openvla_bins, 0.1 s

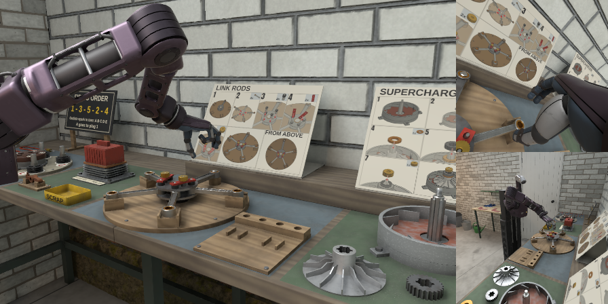R -64 -8 1030, 25 88 41, 85 -40 35, 52, tips 13 7 105, 20 71 105, 5 72 105, -8 34 55, -18 33 50. Base. Camera 384, -1 -98 -22

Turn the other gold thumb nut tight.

134 124 116 124 112 115 166 128 128 128 128 128 128 128 128 128 128 128 128 128 128 128 128 128 128
